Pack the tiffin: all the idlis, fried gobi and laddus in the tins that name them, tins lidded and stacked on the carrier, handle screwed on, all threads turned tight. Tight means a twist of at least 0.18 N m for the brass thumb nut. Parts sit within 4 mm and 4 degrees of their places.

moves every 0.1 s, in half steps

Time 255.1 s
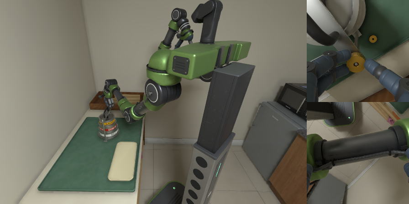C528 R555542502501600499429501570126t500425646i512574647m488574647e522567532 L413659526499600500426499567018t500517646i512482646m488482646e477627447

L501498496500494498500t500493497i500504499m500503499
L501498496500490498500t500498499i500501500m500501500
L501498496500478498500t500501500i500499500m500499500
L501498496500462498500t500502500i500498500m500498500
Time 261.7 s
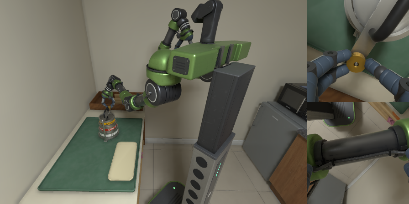C528 R555542502501600499429501570126t500425646i512574647m488574647e522567532 L413659526501600500409501460018t500517646i512483646m488482646e476615458

L502498498500648502500i500506498m500504499
L502498498500650502500
L504496499500642502500
L502496498503606504500
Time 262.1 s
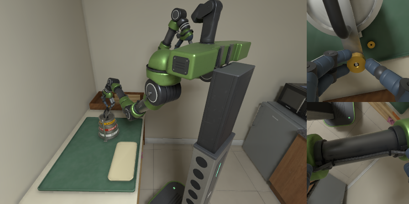C528 R555542502501600499429501570126t500425646i512574647m488574647e522567532 L413659526501600499410501543018t500518645i512483646m488482646e477625450

L502496498502564502500
hold
hold
hold
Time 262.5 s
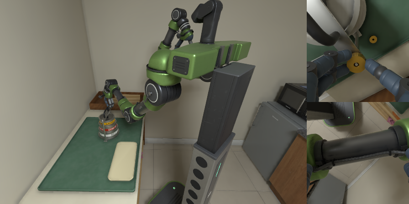C528 R555542502501600499429501570126t500425646i512574647m488574647e522567532 L413659526499600500425500566018t500518645i512483646m488482646e477627447

hold
L504496497500496500500t500493498i500504499m500503499
L503496496500492500500t500498500i500501500m500501500
L503496496500480500500t500501500i500499500m500499500
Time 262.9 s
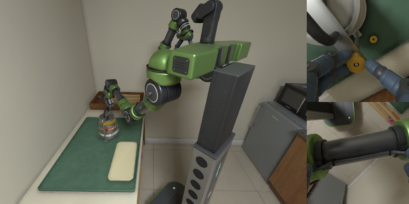C528 R555542502501600499429501570126t500425646i512574647m488574647e522567532 L413659526500600500424500565019t500518646i512483646m488482646e477626447

L503498496500464500500t500502500i500498500m500498500
L501498496500430500500i500498500m500498500
L501500496500396500500
L501498496500370500500m500501500
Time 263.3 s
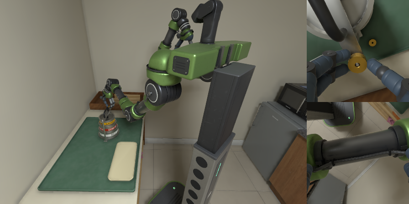C528 R555542502501600500429501570126t500425646i512574647m488574647e522567532 L413659526500600500409501542024t500521646i512481647m488480646e477625450

L502498498500358502500t500499499m500501500
L500496498500354502500
L500496498501352504500
L500496498501354504500
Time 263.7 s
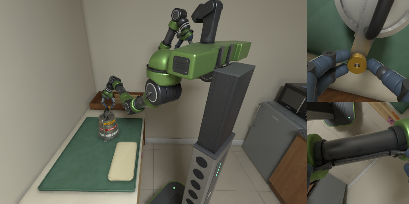C528 R555542502501600500429501570126t500425646i512574647m488574647e522567532 L414659525501600500402501479023t500521645i512481647m488480646e476615458

L499496496498360502500
L501494494498392502500
L501494492
hold
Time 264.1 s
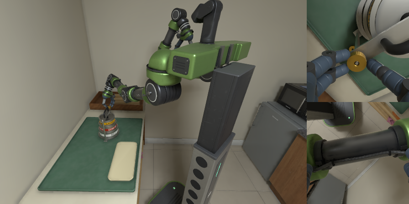C528 R555542502501600500429501570126t500425646i512574647m488574647e522567532 L413659526500600500440500420023t500520645i512481647m488481646e471599466

hold
L503496494500496500500
hold
hold
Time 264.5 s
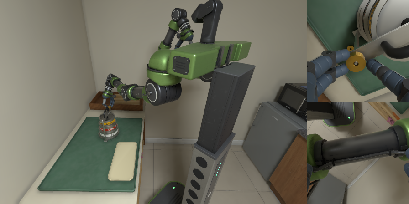C528 R556542502501600500429501570126t500425646i512574647m488574647e522567532 L413659525500600500444500417023t500520645i512480647m488480647e470597467

L501498496500504500500t500499501i500503500
L501498496500510500500t500496501i500505500
L501498496500522500500i500501500
L501498496500536500500t500494500
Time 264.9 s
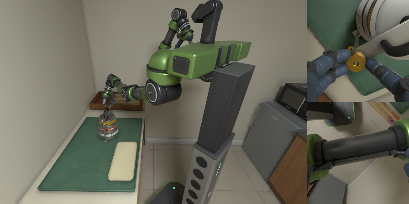C528 R556542502501600499429501570126t500425646i512574647m488574647e522567532 L413659526500600500440500420021t500518646i512481647m488480647e470598466

L501500496500570500500t500497499i500504499m500502500
L502500498502602500500t500495498i500508498m500505499
L502500498500630500500t500495497
L502498498500642502500t500493497
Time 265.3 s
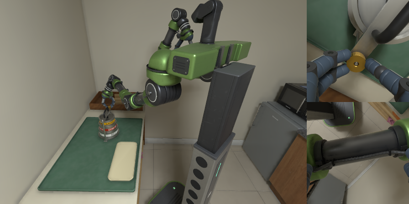C528 R555542502501600499429501570126t500425646i512574647m488574647e522567532 L413659526501600500409501459019t500518646i512483647m488482646e474611461

L502498498500648502500t500492497i500507498m500505499
L502498498500650502500t500491496m500505498
L502498498500650502500
L502498498502644502500t500491497
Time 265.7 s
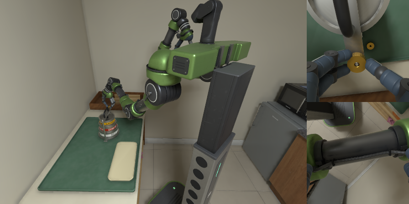C528 R555542502501600499429501570126t500425646i512574647m488574647e522567532 L413659526501600499403501525018t500518645i512483647m488483646e477623452

L502496498503608504500m500503499
hold
hold
hold
